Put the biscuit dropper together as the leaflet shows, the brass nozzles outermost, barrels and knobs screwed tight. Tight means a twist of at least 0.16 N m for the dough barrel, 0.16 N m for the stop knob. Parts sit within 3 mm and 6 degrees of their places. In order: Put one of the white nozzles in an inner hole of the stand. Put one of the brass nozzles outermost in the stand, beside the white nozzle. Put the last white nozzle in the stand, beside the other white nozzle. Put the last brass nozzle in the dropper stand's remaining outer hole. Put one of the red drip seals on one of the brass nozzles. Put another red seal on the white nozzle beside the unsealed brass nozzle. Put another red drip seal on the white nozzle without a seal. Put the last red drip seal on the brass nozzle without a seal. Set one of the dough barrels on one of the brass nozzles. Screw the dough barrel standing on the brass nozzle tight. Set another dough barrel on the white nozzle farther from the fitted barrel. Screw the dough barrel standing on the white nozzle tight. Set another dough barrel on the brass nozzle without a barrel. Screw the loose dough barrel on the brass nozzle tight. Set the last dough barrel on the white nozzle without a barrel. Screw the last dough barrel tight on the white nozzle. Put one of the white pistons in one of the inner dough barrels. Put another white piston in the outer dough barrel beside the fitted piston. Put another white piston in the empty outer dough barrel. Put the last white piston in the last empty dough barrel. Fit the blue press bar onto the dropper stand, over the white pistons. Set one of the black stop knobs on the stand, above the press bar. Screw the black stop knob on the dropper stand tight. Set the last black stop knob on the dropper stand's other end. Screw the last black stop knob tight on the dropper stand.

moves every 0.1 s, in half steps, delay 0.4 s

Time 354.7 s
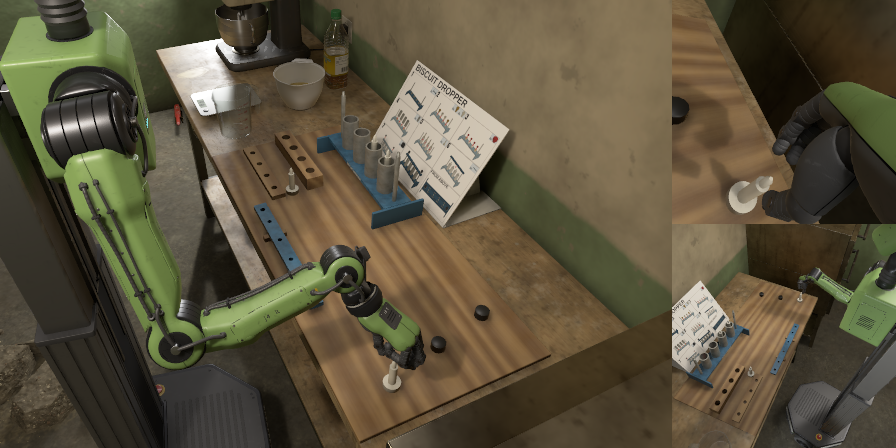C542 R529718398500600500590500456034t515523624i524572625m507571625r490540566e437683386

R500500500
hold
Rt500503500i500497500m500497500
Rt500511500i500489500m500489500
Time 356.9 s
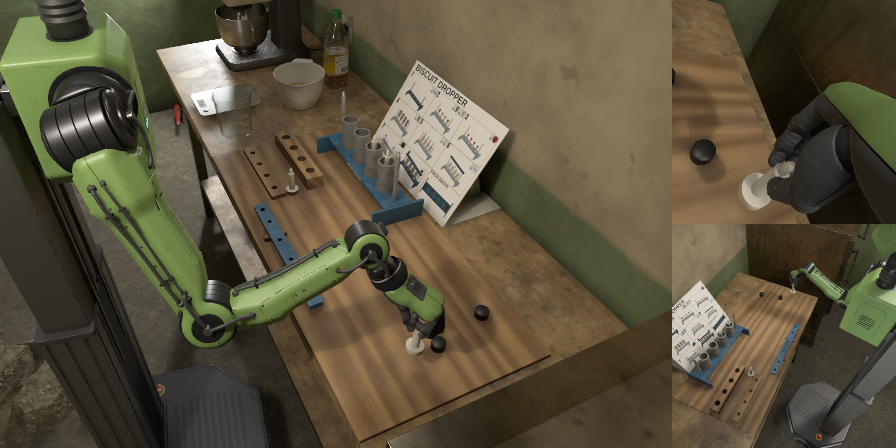C542 R545703411500600500595500470008t515535624i523558625m506557625r490541558e456679400

R560450554500482498500
R551458545500484498500
R542466538500488498500
R524480524
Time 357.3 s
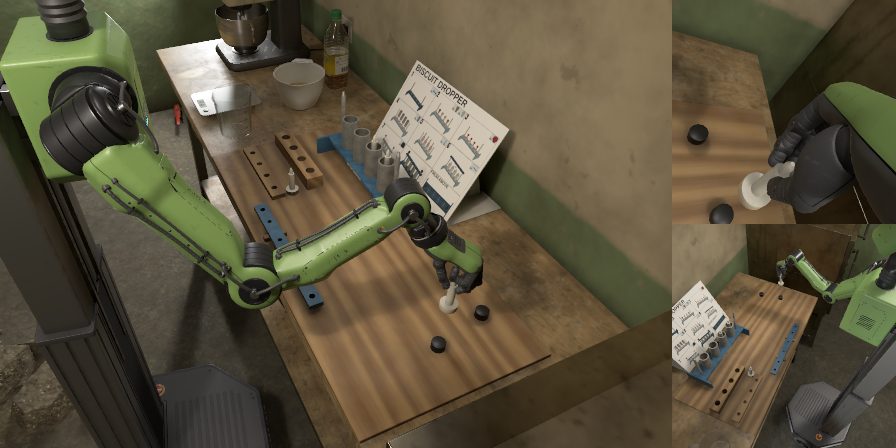C542 R561690425499600500599501487008t515535624i523558625m506557625r490542557e473668413

hold
R500500500500500500500
hold
Rt500511497r500501499
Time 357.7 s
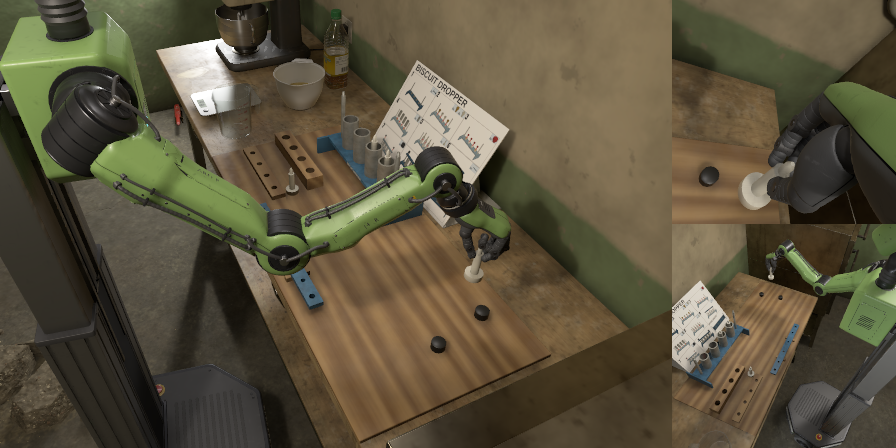C542 R571682434500600500600500497008t515535624i523558625m506557625r490542557e480661419

hold
B500500505
B500500514
B500500525
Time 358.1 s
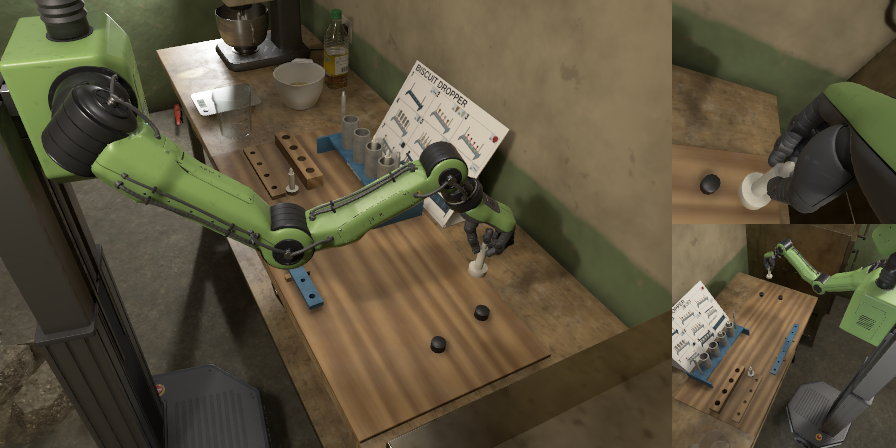C542 R572681434500600500600500498008t515535624i523558625m506557625r490542557e481660420

R500500504 B500500535
B500500545
R500500504 B500500554
B500500561
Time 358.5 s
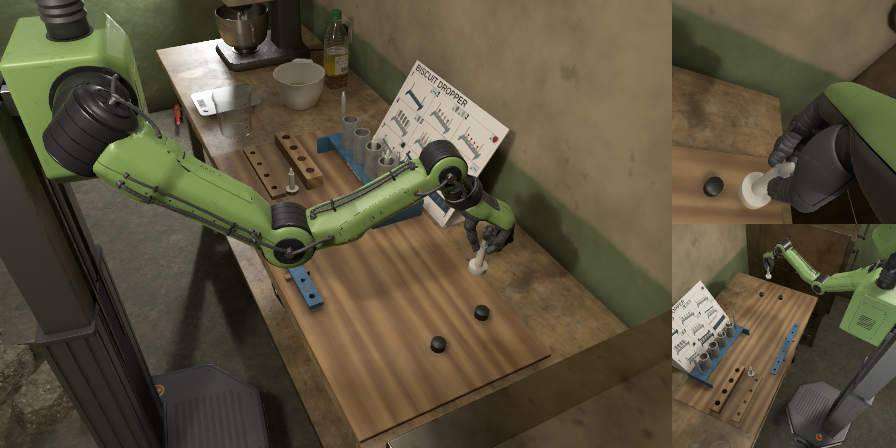C542 R572681439500600500600500501008t514535624i523558625m506557625r490543556e482660423

B500500567
R500498502 B500500572
R500498502500500500500 B500500576
B500500579
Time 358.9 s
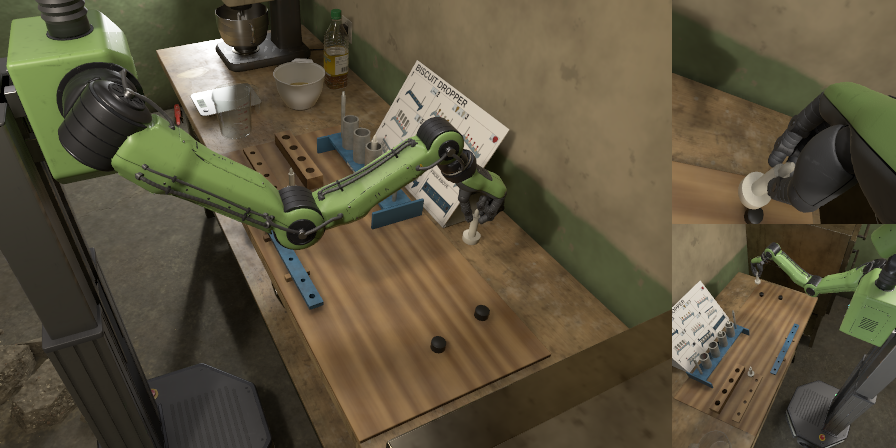C542 R573681462500600500599500513008t514535624i523558625m506557625r490543556e485660434

R498500501 B500500581
B500500581
B500500579
B500500577
